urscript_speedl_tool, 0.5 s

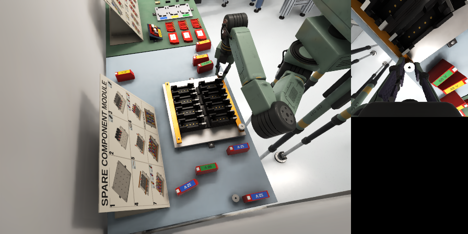R 202 669 611, 0 100 0, -88 0 48, 23. Base. Camera 1596, -1 87 49, 100 2 0

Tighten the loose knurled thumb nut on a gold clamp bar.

speedl(in_tool([0.000, 0.000, 0.000, 0.00, 0.00, 0.03]), a=5)
rq_move(175)
set_base([0.000, 0.000, 0.000])
